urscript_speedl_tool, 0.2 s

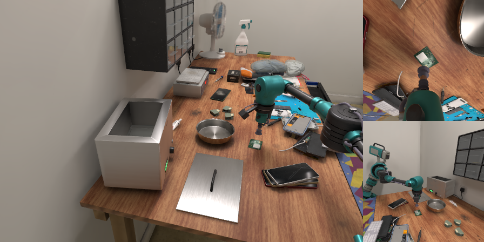R 280 497 762, -1 100 0, -70 0 72, 40. Camera 554, 0 50 86, 100 0 0

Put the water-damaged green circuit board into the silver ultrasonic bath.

speedl(in_tool([0.006, -0.008, 0.129, 0.00, 0.00, -0.02]), a=5)
rq_move(255)
